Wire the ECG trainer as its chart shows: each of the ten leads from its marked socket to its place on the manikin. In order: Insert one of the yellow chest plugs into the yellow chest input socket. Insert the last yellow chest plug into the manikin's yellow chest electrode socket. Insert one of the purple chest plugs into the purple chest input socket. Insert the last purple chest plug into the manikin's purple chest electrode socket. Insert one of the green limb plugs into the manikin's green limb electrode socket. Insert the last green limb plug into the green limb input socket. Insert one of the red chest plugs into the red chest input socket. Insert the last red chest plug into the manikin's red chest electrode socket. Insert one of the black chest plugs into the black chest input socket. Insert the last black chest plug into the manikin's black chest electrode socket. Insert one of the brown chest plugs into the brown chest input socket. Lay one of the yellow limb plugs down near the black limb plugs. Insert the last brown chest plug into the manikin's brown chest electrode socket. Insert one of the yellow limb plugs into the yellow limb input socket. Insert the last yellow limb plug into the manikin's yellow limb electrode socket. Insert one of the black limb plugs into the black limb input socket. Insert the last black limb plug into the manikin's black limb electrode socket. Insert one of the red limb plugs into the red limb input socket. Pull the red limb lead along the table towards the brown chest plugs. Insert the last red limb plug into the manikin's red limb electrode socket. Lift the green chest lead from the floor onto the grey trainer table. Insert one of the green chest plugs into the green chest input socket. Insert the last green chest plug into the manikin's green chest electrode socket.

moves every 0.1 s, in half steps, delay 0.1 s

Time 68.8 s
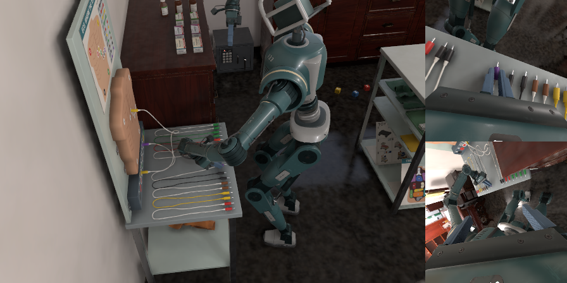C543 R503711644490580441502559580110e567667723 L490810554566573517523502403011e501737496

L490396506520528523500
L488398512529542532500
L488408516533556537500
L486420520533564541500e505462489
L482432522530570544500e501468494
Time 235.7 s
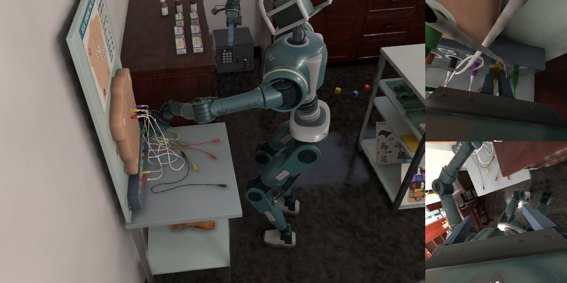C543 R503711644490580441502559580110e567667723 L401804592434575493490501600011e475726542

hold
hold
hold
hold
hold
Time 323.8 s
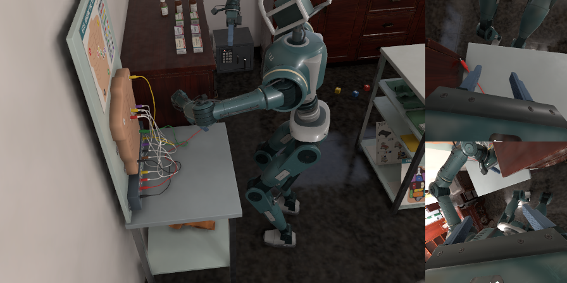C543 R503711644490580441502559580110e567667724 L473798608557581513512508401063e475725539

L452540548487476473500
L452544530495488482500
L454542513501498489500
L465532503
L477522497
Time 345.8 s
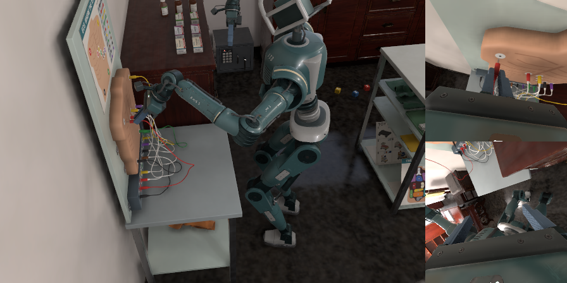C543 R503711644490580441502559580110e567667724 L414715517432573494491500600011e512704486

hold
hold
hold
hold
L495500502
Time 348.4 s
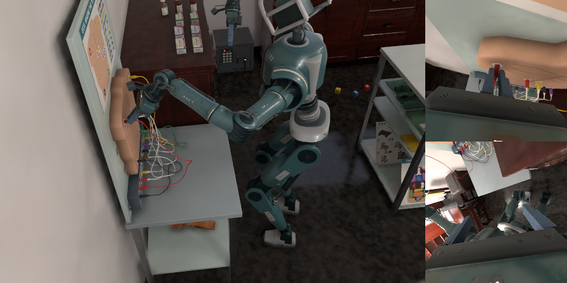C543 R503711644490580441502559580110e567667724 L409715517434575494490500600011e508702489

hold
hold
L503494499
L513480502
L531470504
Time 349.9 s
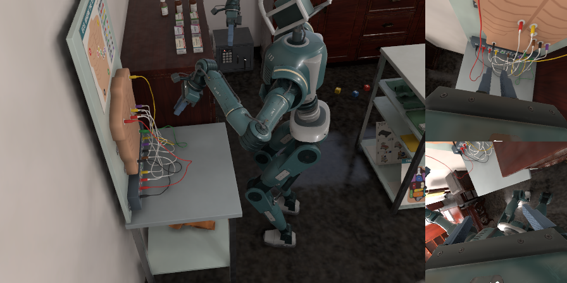C543 R503711644490580441502559580110e567667724 L453727540448585495490500600020e517707483

L560604568504500470500
L556606563504502470500
L550612556503502472500
L547614550504500475500
L542618546502500479500e462512523
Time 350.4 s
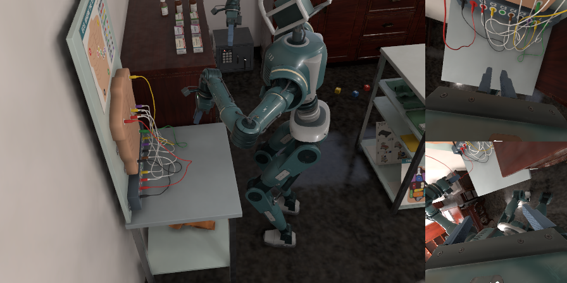C543 R503711644490580441502559580110e567667724 L469758558473596497491500600020e508708488

L540618540503500481500
L538618532503500486500
L535614524501500489500
L528598516501502494500
L521578511
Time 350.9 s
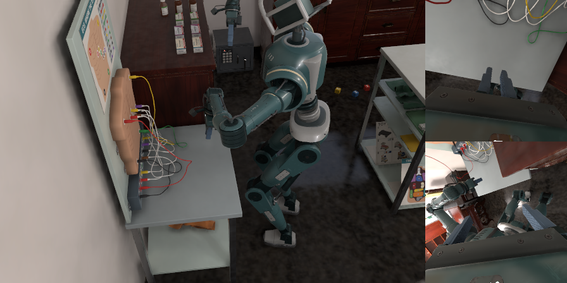C543 R503711644490580441502559580110e567667724 L479787566485599498491501600020e499715494

L513550504
L508528502
L504512500
hold
hold
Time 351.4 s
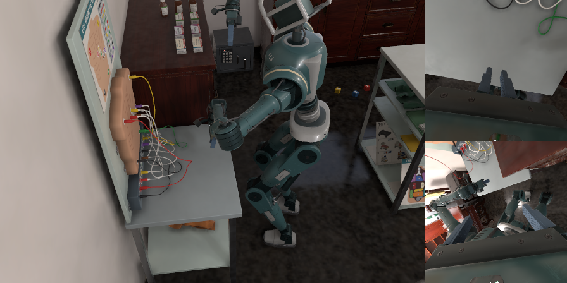C543 R503711644490580441502559580110e567667724 L481795566485599499491500600020e498718496

hold
B498500498
B495501491
B490503482
B486504473
B481505465
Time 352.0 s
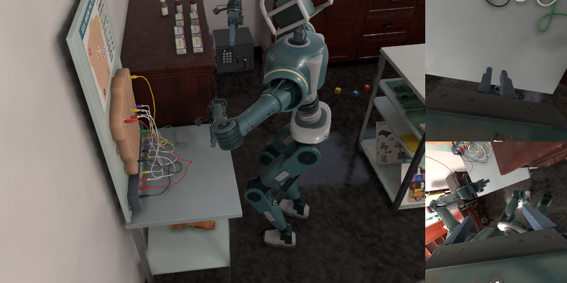C543 R508711645487580442506559580110e576667722 L482795569485599500496500600020e496718497

B477507458
B473508451
B469510443
B465511437
B463512432
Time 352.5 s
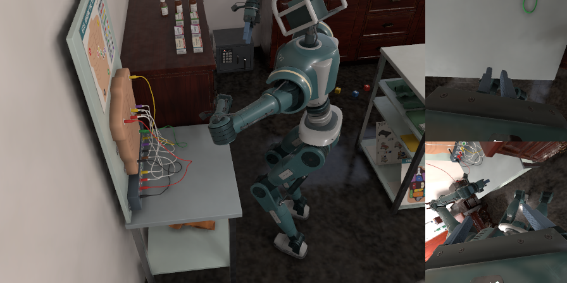C543 R530711649476580445521560578110e611667712 L490795579485599502515500599020e490718506

B461512427
B459513423
B457514420
B455515417
B454516415
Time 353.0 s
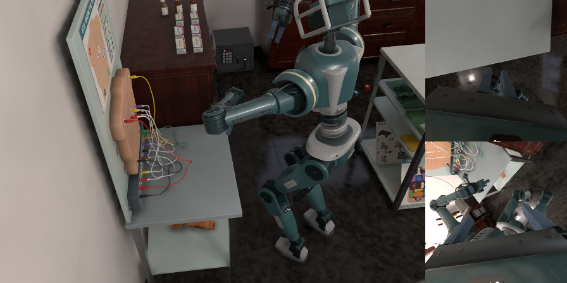C543 R563711647462580454542560568110e658667684 L505795591487599506542500591020e485718521

B454516414
B455515416
B455515416
B456515417
B458514421
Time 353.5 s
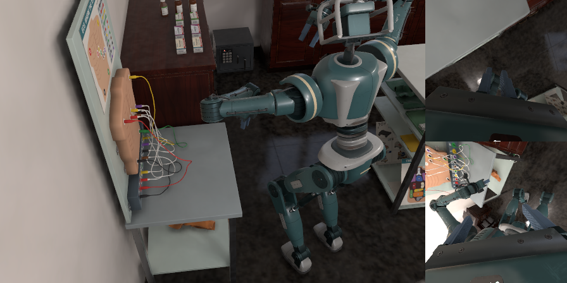C543 R597711633449580468561560552110e699667640 L525795598489599510568500573020e483718538

B460513425
B461512429
B464511434
B467510440
B471509446
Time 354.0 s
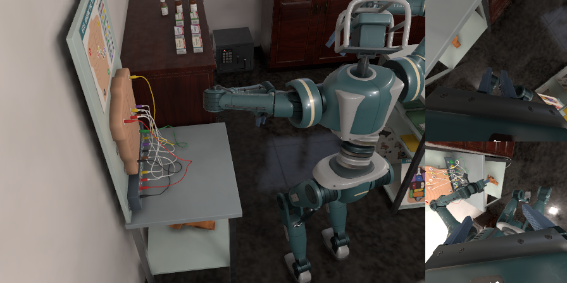C543 R619711617443580481571560537110e721667596 L540795599492599512583500556020e486718552

B475507453
B479506461
B483505469
L499500502 B488504477
B492502486
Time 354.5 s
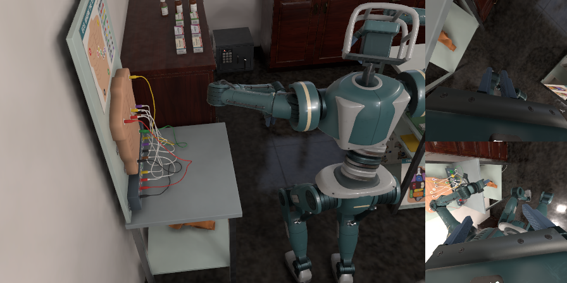C543 R630711604441580489576560525110e728667571 L550795598494599514591500543020e489718559

B497500494
hold
hold
hold
hold
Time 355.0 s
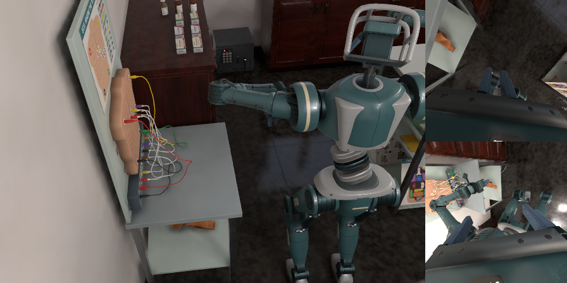C543 R632711603441580490577559524110e728667569 L551795599494599514591500541020e490718559

hold
hold
L499520502500500500540
L497544505
L493578510503500504500
L488602514508498506500
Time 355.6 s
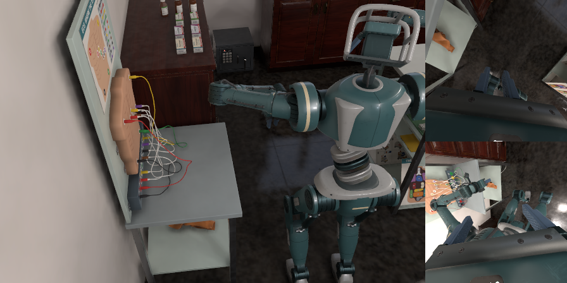C543 R632711603441580490577559524110e728667569 L551804600493599514591500541041e491722561

L483618512514494512500
L477622511522492518500
L470624507530492521500
L466618505535490524500e539582517
L462616501540488527500e548592511
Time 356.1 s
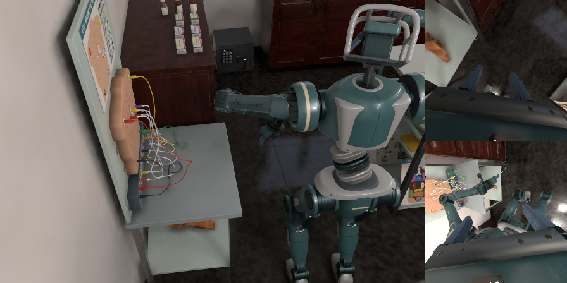C543 R632711603441580490577559524110e728667569 L544835602476591533587505548060e499740567

L459614497546488529500e557602502
L455610491547488530500
L453606486548490529500
L453594479544492524500
L454584475539492521500
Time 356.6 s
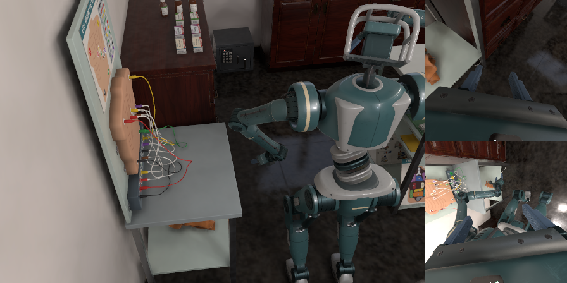C543 R632711603441580490577559524110e728667569 L534862600454566559581505558060e516767563

L456574471533494519500
L457566465526496515500
L456558463521496511500
L461548461513498506500
L469538460505498503500
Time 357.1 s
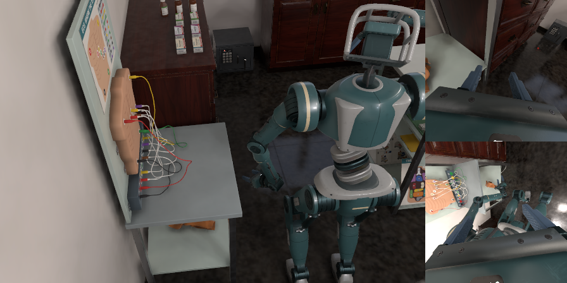C543 R632711603441580490577559524110e728667569 L522880592443542571578500563060e536785549

L475524470
L486516479500500500500
L493506492
hold
hold
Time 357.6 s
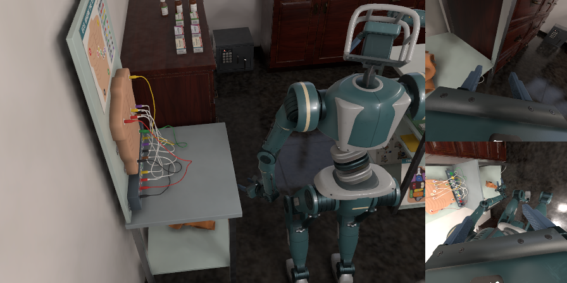C543 R632711603441580490577559524110e728667569 L518885586443541571578500562060e541788544

hold
R500504500 L500504500e500504504
R500516500e500518500 L500516500e503516504
R500534500e500532500 L500534500e507534499
R500548500e500542500 L501548498e518548491
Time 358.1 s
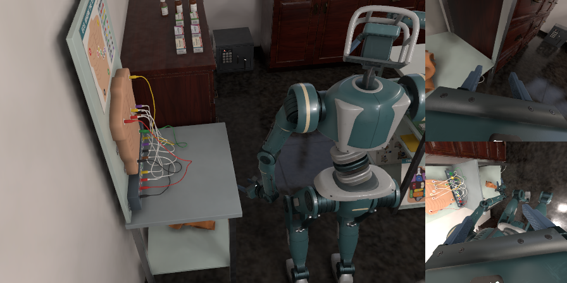C543 R632715603441580490577559524110e728670569 L518888586443541571578500563060e542791544

R500552500e502544501 L501554498e527552487
R500548500e502544501 L500548500e518548491
R500542500e500542500 L500542500e500542500
R500536500e498540499 L499536502e485536508
R500524500e499536497 L499526502e465528516
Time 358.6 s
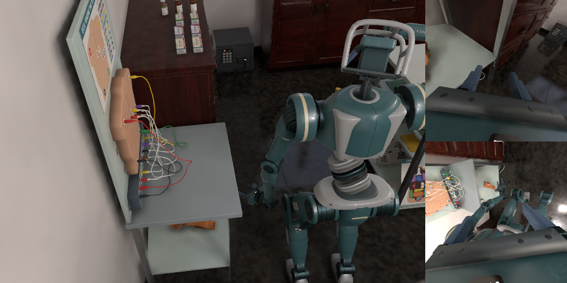C543 R632727603441580490577559524110e728682569 L518901586443541571578500563060e544803543

hold
hold
hold
hold
hold
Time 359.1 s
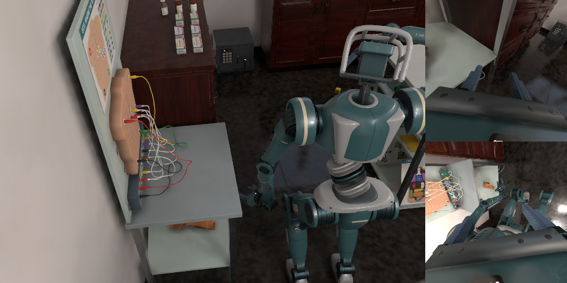C543 R632728603441580490577559524110e728684569 L518902586443541571578500563060e541805545

L503508495496506498500
L504516491493516496500
L508524484487528496500e486500479
L514528480485538495500e479500474
L519524476487544494500e479498474
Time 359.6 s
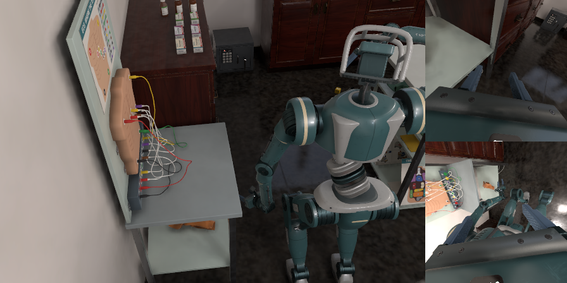C543 R632728603441580490577559524110e728684569 L520907583461549578590502544060e538805541

L522518473489548495500e482498473
L523510471493546496500e482498473
L522504473497538496500e485498477
L514500480499526497500e490498484
L508498488501516498500
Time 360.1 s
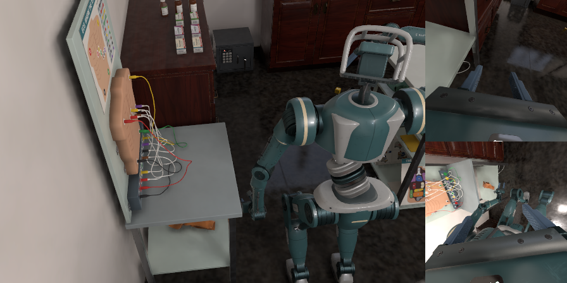C543 R632728603441580490577559524110e728684569 L525909577490553584599500512060e534804535

L504498497500508500500
hold
hold
hold
R500502500
R500508500e500506500 L500506500e501508498
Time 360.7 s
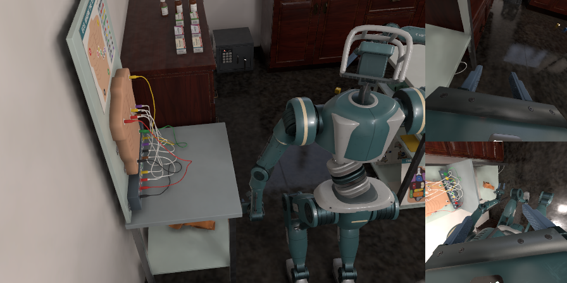C543 R632728603441580490577559524110e728684569 L526908576492553584600500509060e534804535

R500516500e500516500 L500516500e501518498
R500524500e500526500 L501526498e499526497
R500532500e500534500 L500532500e498534499
R500540500e500538500 L498540499e506542496
R500546500e500542500 L500548500e526550488
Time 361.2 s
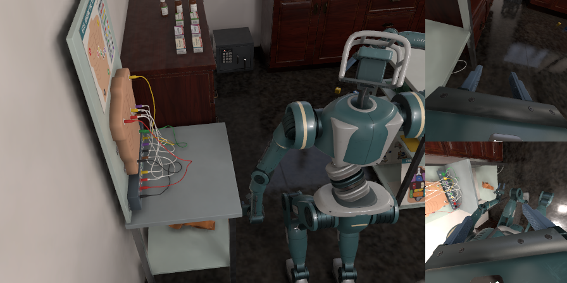C543 R631737603441580490577559524110e728691569 L526917576492553584600500509060e535811534

R500550500e502542501 L500552500e547558477
R500546500e500542500 L502548501e526550488
R500544500e500542500 L500544500e515546492
R500542500e500542500 L498542499e509544496
R500540500e500542500 L501540498e494540504
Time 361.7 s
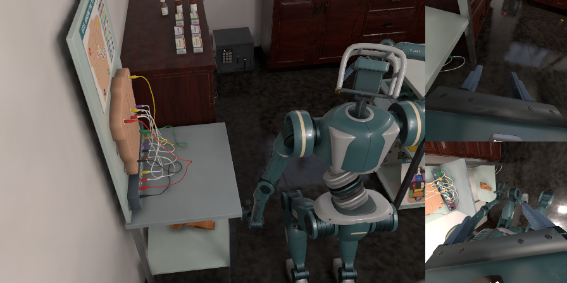C543 R631748603441580490577559524110e728702569 L526928576492553584600500509060e542825531

R500540500e500540500 L499540502e496540503
R500540500e500540500 L497540501e494540504
R500538500e500540500 L501538498e491538504
R500538500e500540500 L498538499e491538504
R500542500e500540500 L502542501e515546492
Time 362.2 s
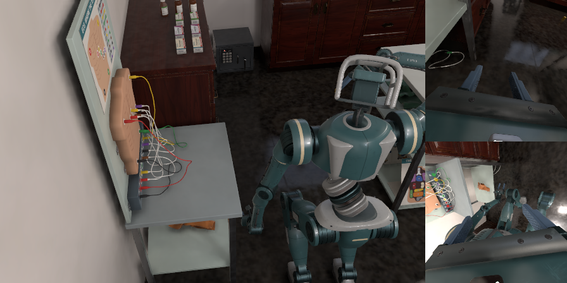C543 R631759603441580490577559524110e728713569 L526940576492553584600500509060e540835532

R500542500e500540500 L502542501e515546492
R500540500e500540500 L501542498e509544496
R500538500e500540500 L498540499e496540503
R500538500e500540500 L500540500e491540504
R500540500e500540500 L499538502e488538505
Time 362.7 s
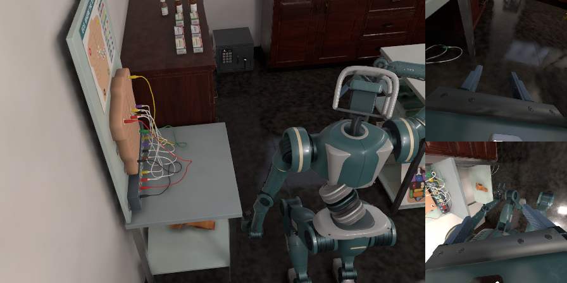C543 R631770603441580490577559524110e728724569 L526950576492553584600500509060e541846531

R500540500e500540500 L500538500e497540501
R500538500e500538500 L500538500e501540498
R500538500e498538499 L501540498e500540500
R500542500e500540500 L498542499e506544496
R500540500e500542500 L500540500e496540503
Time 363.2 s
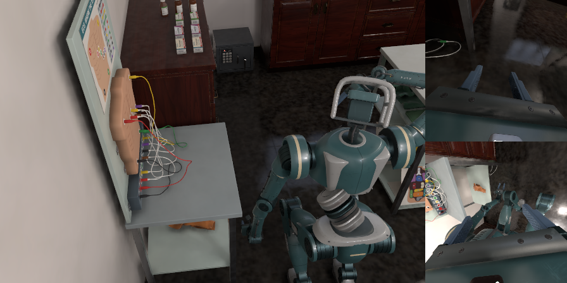C543 R631781603441580490577559524110e728734569 L526961576492553584600500509060e541856531

R500538500e500540500 L500540500e500540500
R500540500e500540500 L497540501e504542497
R500540500e500540500 L503542499e500542500
R500542500e500542500 L500542500e500542500
R500540500e500540500 L500540500e495540502
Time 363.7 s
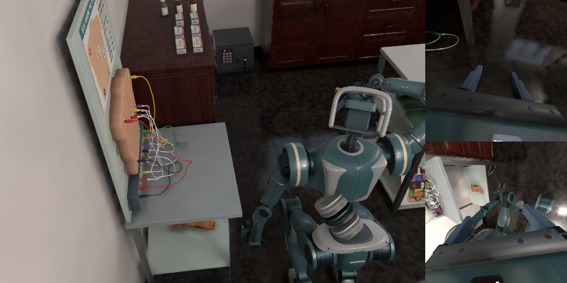C543 R631790603441580490577559524110e728745569 L526971576492553584600500509060e541867531

R500538500e500540500 L500538500e488538505
R500538500e500540500 L500538500e496540503
R500538500e500540500 L500538500e499540502
R500536500e499538497 L500536500e485536508
R500530500e499538497 L500530500e459528520
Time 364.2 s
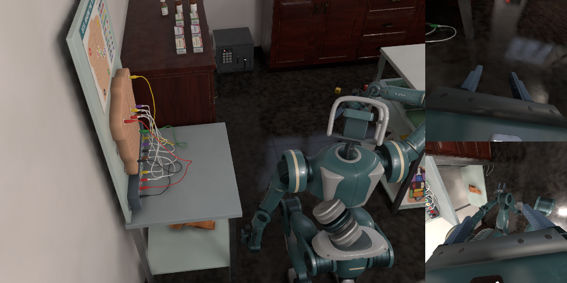C543 R631801603441580490577559524110e728755569 L526982576492553584600500509060e539877532

R500522500e499530497 L499522502e460520518
R500514500e499518497 L500514500e480512508
Le497506501
hold
hold
L500500500
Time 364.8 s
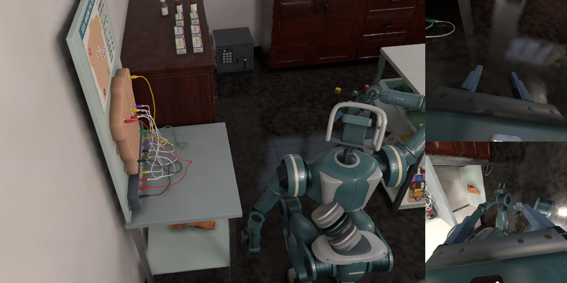C543 R631803603441580490577559524110e728759569 L526984576492553584600500509060e534879535

hold
L498502499500500500540
L494508495497496496540
L488514488492490494540
L478522478486482493537
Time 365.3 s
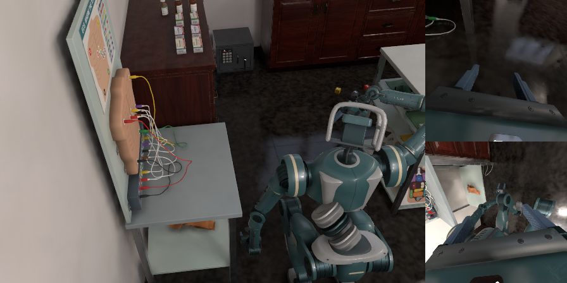C543 R631804603441580490577559524110e728759569 L524986574490557582599498514086e534880534

L468530471482476491500
L466532465482472491500
L468528466483472494500
L469526464483472494500
L467522463485472495500
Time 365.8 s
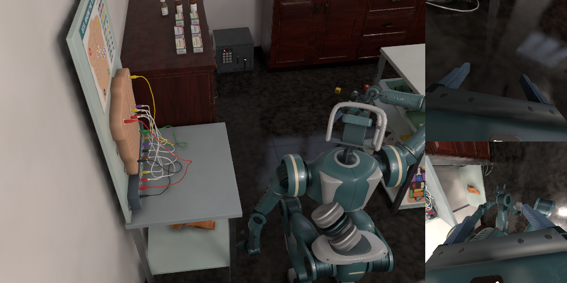C543 R631804603441580490577559524110e728759569 L515993566476570567592495539110e534880532

L468520462485472495500
L466518461487470496500
L465516458487468498500
L466516456487468498500
L466512456489468499500
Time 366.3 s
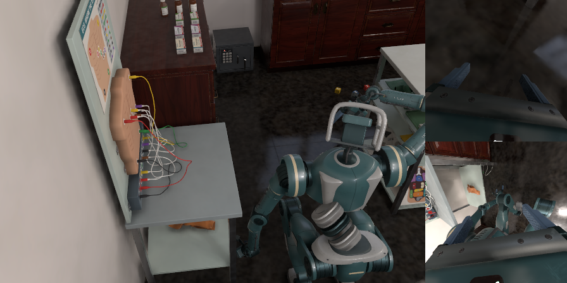C543 R631804603441580490577559524110e728759569 L507997556462577552579498561110e534880530

L468508457488468501500
L468506457490470502500
L468504457492470503500
L469502455493468505500
L469498455495468506500
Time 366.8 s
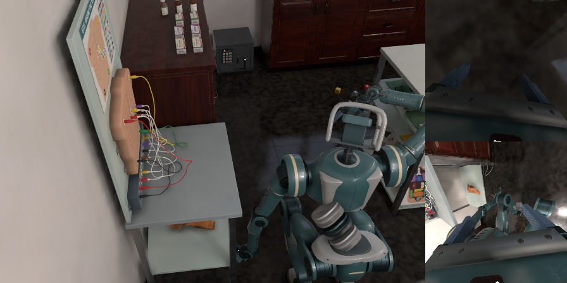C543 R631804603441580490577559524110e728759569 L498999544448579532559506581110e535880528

L469496455494468508500
L466492452496468509500
L469490454497468510500
L471486454496468512500
L474486458496470512500
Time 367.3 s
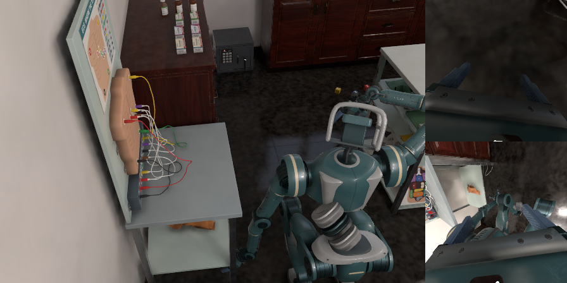C543 R631804603441580490577559524110e728759569 L490996532436576512532513594110e535880527

L470482456497470514500
L473480455499470515500
L474476454500470518500
L476474454502472519500
L479474461502474519500
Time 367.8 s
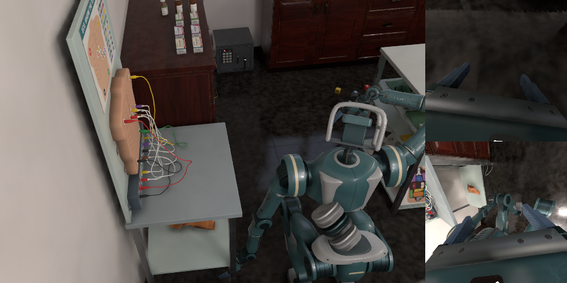C543 R631804603441580490577559524110e728759569 L483991520425565492504516599110e537881525

L481476466501476516500
L487480473502482514500
L489484481501488512500
L496490489501492507500
hold
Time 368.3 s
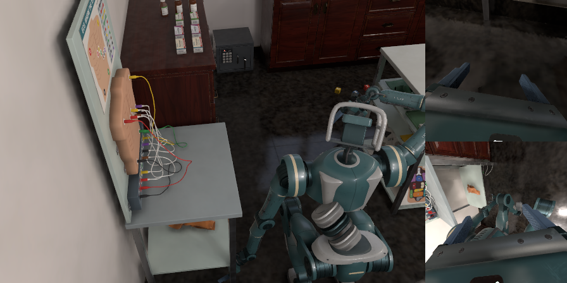C543 R631804603441580490577559524110e728759569 L480986514420556481487514598110e539881526

hold
L498500499
hold
hold
B502500500
